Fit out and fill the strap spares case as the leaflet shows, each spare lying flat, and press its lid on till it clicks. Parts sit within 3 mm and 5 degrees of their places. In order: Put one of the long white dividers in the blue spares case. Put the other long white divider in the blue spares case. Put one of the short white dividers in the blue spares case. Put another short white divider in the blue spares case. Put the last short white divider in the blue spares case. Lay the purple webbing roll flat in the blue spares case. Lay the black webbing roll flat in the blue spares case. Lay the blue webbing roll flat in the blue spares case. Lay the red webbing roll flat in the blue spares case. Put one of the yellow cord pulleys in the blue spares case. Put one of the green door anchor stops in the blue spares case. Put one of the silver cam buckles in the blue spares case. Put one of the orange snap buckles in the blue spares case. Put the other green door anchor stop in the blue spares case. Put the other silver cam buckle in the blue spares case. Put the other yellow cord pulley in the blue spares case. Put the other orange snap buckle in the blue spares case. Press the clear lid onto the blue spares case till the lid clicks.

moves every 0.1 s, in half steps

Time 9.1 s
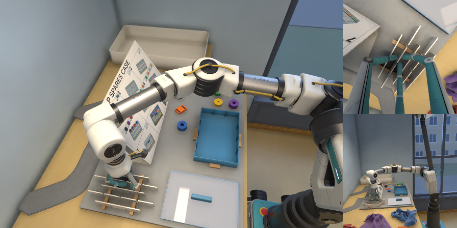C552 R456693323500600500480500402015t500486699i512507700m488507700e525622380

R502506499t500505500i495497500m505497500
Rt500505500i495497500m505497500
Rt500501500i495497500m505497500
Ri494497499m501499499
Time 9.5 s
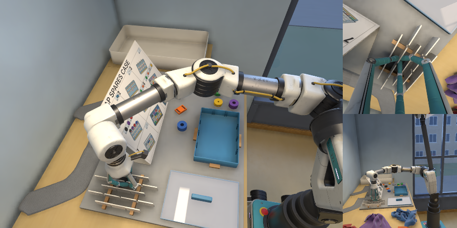C552 R455694323500600500480500402003t500491700i506504700m494504700e525622380

Rt500507497i493495496m508495496
Rt500515495i487492493m515491493
Rt500519493i482488490m521488490
Rt500517493
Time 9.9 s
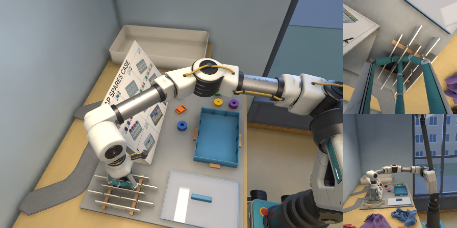C552 R455694323500600500480500402000t500493699i504504699m496504699e525622380

R502488499i482487490m519487490
R502468499
R502448499m519486490
R503434498
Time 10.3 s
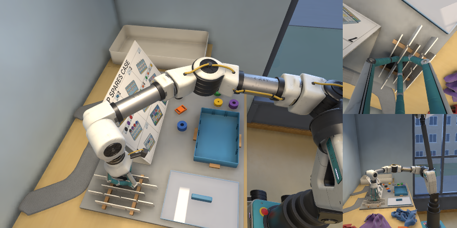C552 R455691323500600500480500402000t500493699i504503699m496503699e525621380

R510434500500496500500
R521440509500490500500
R543452526500478500500i483486491
R571466545500462500500
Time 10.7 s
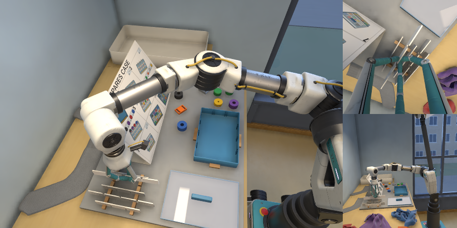C552 R458682325500600500484500401000t500493699i504503699m496503699e526616383

R594480561499448498500
R609486572499438498500
R617488577499434498500
R621488579500434500500
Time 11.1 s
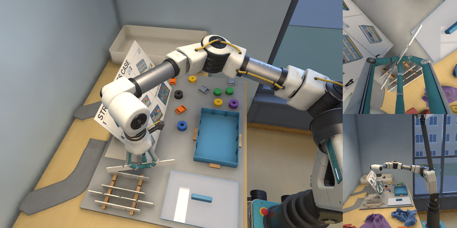C552 R473679335499600500515500401000t500493699i504503699m496503699e533614402

R623492578502434499500t500516494i484486491m518485490
R623494578502432499500
R621496579500432497500
R621498579499432498500
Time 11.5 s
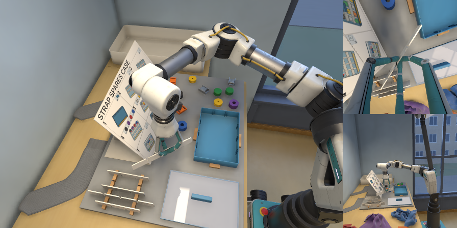C552 R492678348499600500550500413000t500492699i504503699m496503699e545615420

R621500579497434500500
R621502579497432500500e601520598
R621502579498432501500e611518596
R623504578498432501500
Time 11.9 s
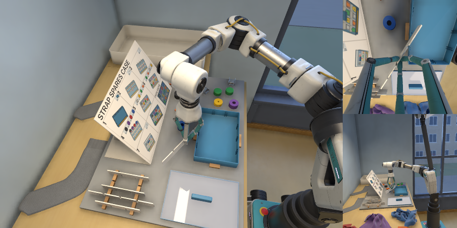C552 R511679361498600498578500437000t500492699i504503699m496503699e560618436

R620506577498434501500
R616506575497436500500
R601508564497444500500
R578510548497456500500i485485492m517484490
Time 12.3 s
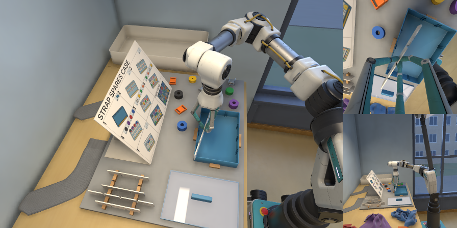C552 R529680373498600496595500468000t500492699i504503699m496503699e579622448

R552508529500472500500i481488490m520488490
R528506515
hold
hold
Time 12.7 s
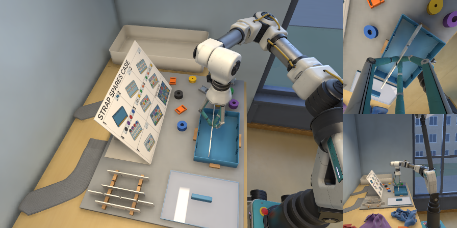C552 R536681377499600495598500480000t500492699i504503699m496503699e587624452

Ri481488490
hold
hold
R503500498497500500500
R503504498
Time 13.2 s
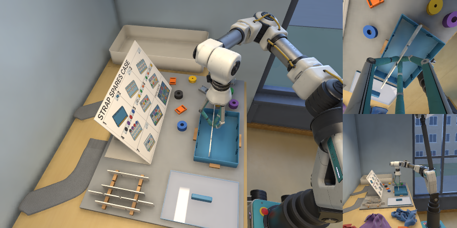C552 R536682377499600495598500480000t500492699i504503699m496503699e587624452

R503508498496498501500
R503510498
R502512499
R503510500
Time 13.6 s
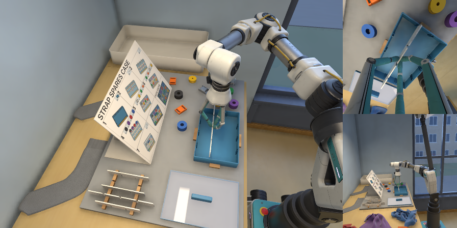C552 R536684377499600493598500480000t500492699i504503699m496503699e588625452

R502510503
R502510503
R503512500
R502512499503500500500
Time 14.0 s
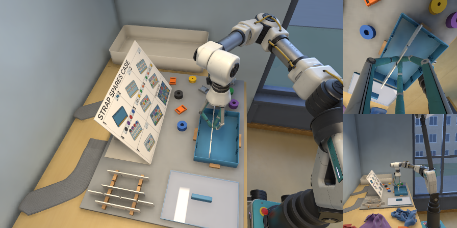C552 R536686378499600493598500480000t500492699i504503699m496503699e589626453

R502512496
R502512496
R501512494504500499500
R501512494504500499500
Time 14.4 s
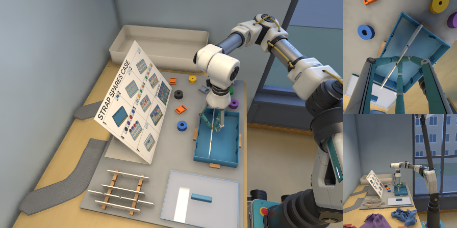C552 R536688378499600495598500480000t500492699i504503699m496503699e589627453

R500512493507500500500
R500512493
R501512494504500499500
R499512496
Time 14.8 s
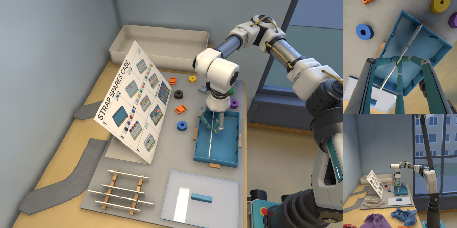C552 R536690377499600498598500480000t500492699i504503699m496503699e586627452

R500512497
R500512497
R503512498
R503512498
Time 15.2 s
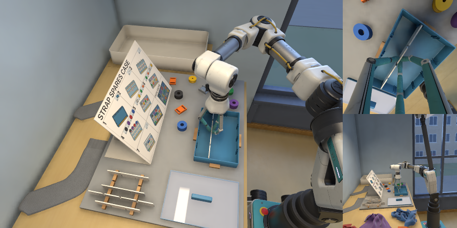C552 R536693377500600498598500480000t500492699i504503699m496503699e586628452

R502510499
R500506497
hold
hold
R500488497
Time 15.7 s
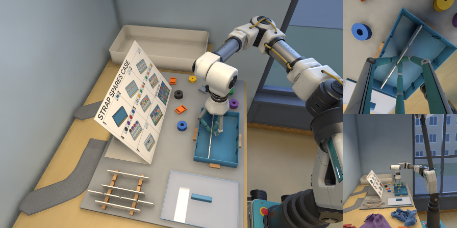C552 R536694377499600498598500480000t500493699i504503699m496503699e586629452

R500478497e506488501
R500466497
R502460499
R503458498
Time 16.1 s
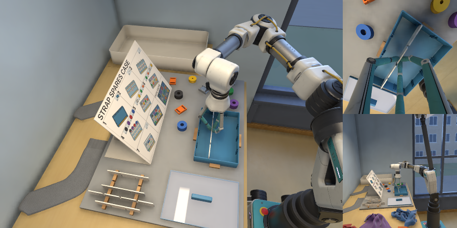C552 R536689377499600498598500480000t500492699i504503699m496503699e586626451

R502460499
R500460497
R500460497
R502466499498500504500
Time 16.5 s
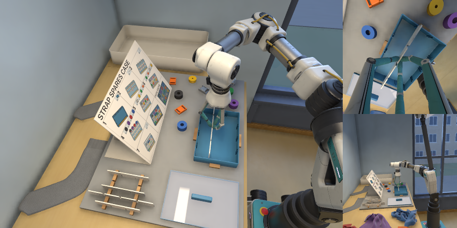C552 R536683377499600498598500480000t500492699i504503699m496503699e585624451

R504474499495498506500
R504484499493498507500
hold
hold
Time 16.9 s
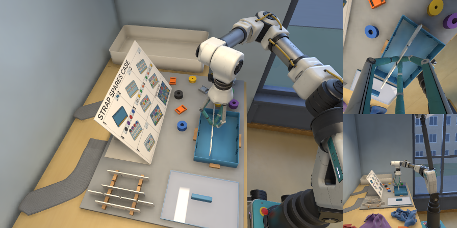C552 R536681377496600495598503481000t500492699i504503699m496503699e588624452

hold
hold
R500498497
R500502497500502497500
R500508497499502496500
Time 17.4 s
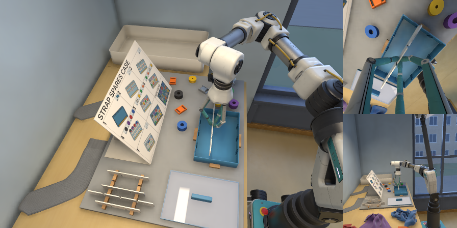C552 R536681377497600495598502481000t500492699i504503699m496503699e589624452

R500512497
R500514497
R502512499
R502512499
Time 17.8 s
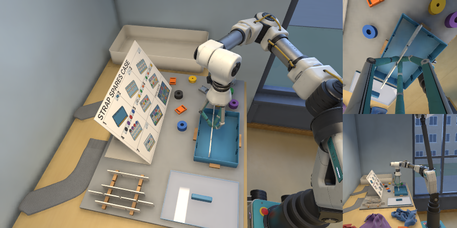C552 R536683377498600494598501480000t500492699i504503699m496503699e588625452

R503512500
R503512500
R503512500
R503512500
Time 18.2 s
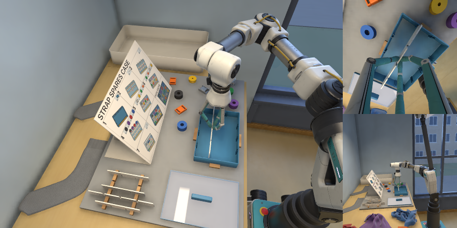C552 R536686378498600494598501480000t500492699i504503699m496503699e589626453

R502512499502502499500
R500512497
R499514496504500499500
R501514494506500498500
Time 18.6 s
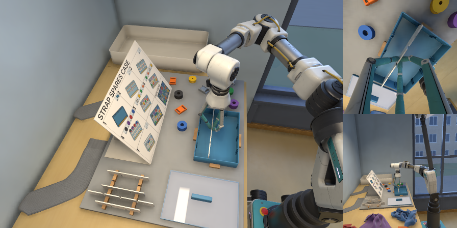C552 R536688378498600495598501480000t500493699i504503699m496503699e588627452

R501512494507500500500
R501512494507500500500
R501512494
R501512494
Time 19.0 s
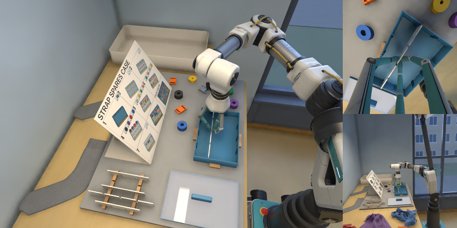C552 R536691377499600499598501480000t500492699i504503699m496503699e586627451

R500512497
R500514497
R500514497
R500514497
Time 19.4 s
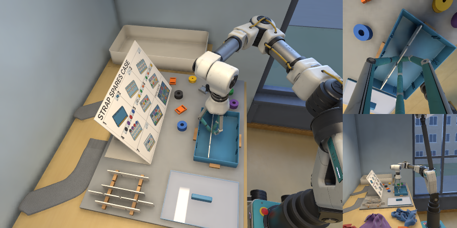C552 R536693377499600499598501480000t500493699i504503699m496503699e585628451

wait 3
Rt500512495i485491493m515491493
Rt500504499i495497498m505497498
Rt500499500i501500500m499500500
Rt500499500i501500500m499500500
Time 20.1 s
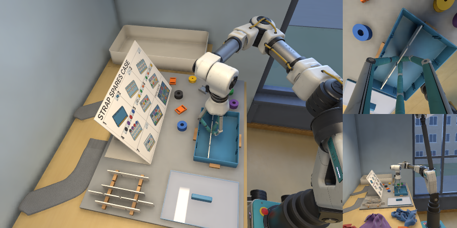C552 R536694377499600499598501480002t500491699i505504699m495504699e585628451

Rt500498500i501500500m499500500
Rt500498500i502500500m498500500
Rt500494500i506503500m494503500
Ri508503500m492503500
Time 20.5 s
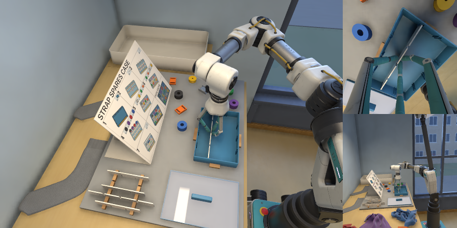C552 R536694377499600499598501480011t500486699i509506699m490506699e585629451

Rt500498500i506502500m495502500
Ri502501500
R503494498
R503474498e506490501
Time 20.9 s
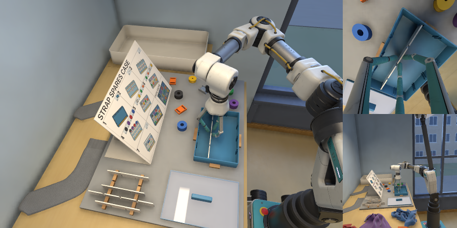C552 R536694377499600499598501480017t500486699i513508699m487508699e585629451

R499454496500498500500t500499500e503480500
R483442483500490500500t500499501i500499500
R461444469500480500500
R433458447502466499500
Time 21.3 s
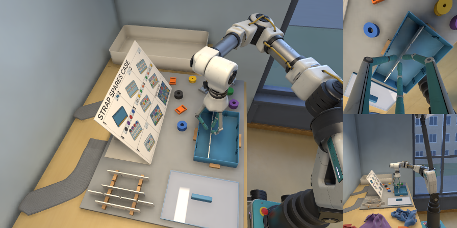C552 R532686375499600499599501486017t500485700i513507699m487508699e582625450

R409472429502454499500
R394484418502446499500
R388488413503444500500
R388490413501442502500e393486417
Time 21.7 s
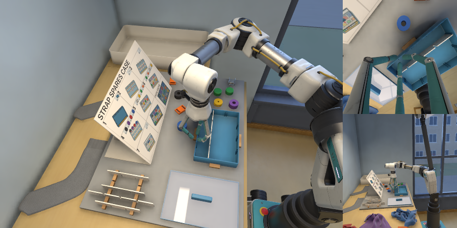C552 R516683363500600500599500515017t500485700i513507699m487508699e564623440

R386490411501442502500e400488414
R386492411501442502500
R386496411501442502500
R385498412501442502500
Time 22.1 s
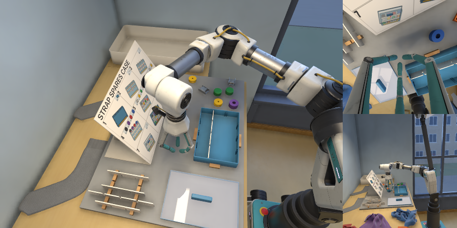C552 R497682349501600500589499545017t500485700i513507699m487508699e547621424

R386498414500442503500
R387498413500442503500
R387500413500442503500
R387502413500440503500
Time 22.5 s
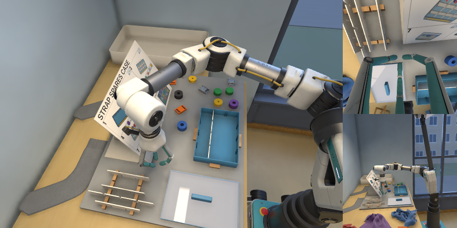C552 R479682336501600500571499571017t500485700i513507699m487508699e535621407

R388504413500440503500
R388506413500440503500
R386506414500442503500
R389506414500444503500
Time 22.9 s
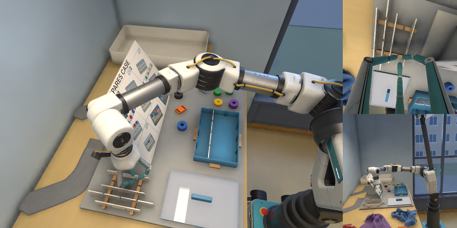C552 R460684323501600500545499590017t500485700i513507699m487508699e526621385

R395506420500446503500
R418506435500456503500
R443508454501468502500
R469506473
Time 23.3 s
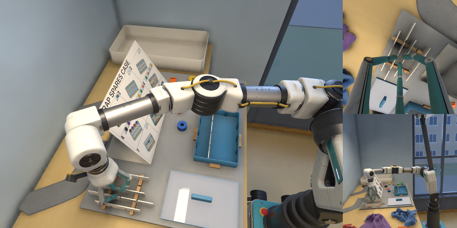C552 R447685313501600500523500597017t500485700i513507699m487508699e523621361

hold
R497500495500496503500
hold
hold
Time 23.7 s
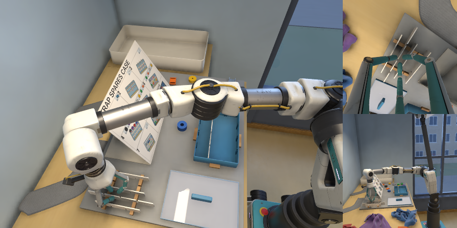C552 R446685312500600500520500598017t500485700i513507699m487508699e523622357

hold
R502510499
R503522500
R503532500
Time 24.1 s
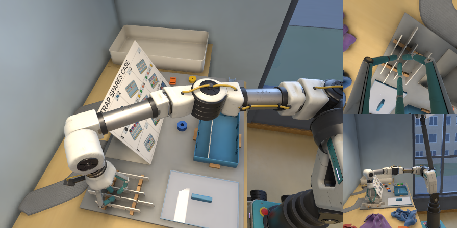C552 R446688312500600500520500598017t500485700i513507699m487508699e523623357

R504534499
R504532499
R503530498t500504500i498499500m502499500
R503520498t500506500i496498500m504497500
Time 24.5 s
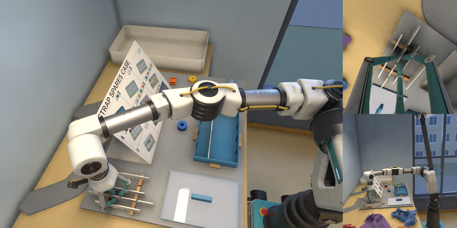C552 R446693312500600500520500598014t500487700i512507699m488507699e523625359

R503510498t500506499i496498500
R503502498501500502500t500506500i496498500m504498500
Rt500506500i496498500m504498500
Rt500499500i496497500m501500500
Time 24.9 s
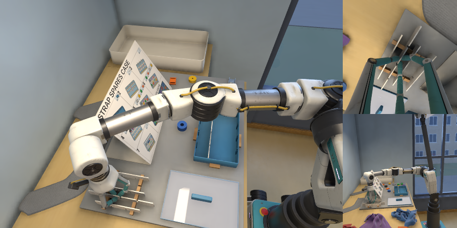C552 R446694312500600500520500598005t500493700i508506700m492506700e523626359

Rt500499499i495497500
Ri495496499
Rt500505498i496497498m504497498
Rt500512496i490493495m512492495
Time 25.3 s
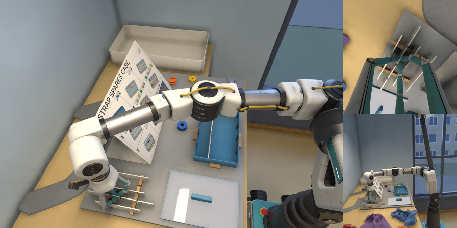C552 R446694312499600500520500598002t500491699i505504700m493505699e523626359

Rt500517494i484489491m518489492
Rt500518493i481487490m519488491
R503494498
R503478498
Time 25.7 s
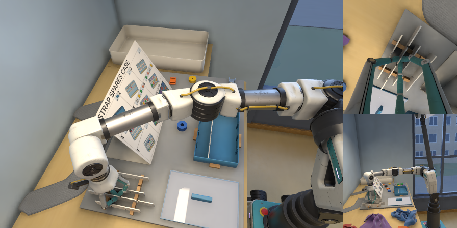C552 R446694312500600500520500598000t500493699i504504699m495504698e523626359

R503456498t500516494
R504438499
R507430500
R522436507500492500500
